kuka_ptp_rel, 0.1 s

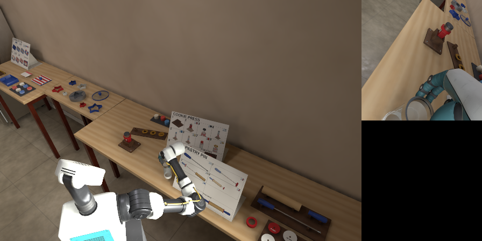R joints 10 47 113 62 -80 -14, 457 -349 146, 0 -1 -100, 83 55 0, 44, tips 15 17 124, 24 76 125, 5 76 125, -10 40 61, -21 40 55. Torso joints 441. Base. Camera -612 -278 1380, 76 -13 -64, -22 -97 -6

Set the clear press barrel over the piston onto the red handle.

PTP_REL {A1 3.32, A2 -0.66, A3 -1.17, A4 0.68, A5 -2.78, A6 -0.59}
GRIP(29.5)
SET_little({little_x -0.2, little_y 0.1, little_z -1.2})
